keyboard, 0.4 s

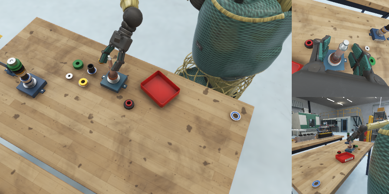R -158 804 626, -47 65 -60, -78 0 62, 65. Camera 966, 1 87 49, 100 -1 0

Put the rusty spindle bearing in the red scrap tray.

> f9 w1 x1
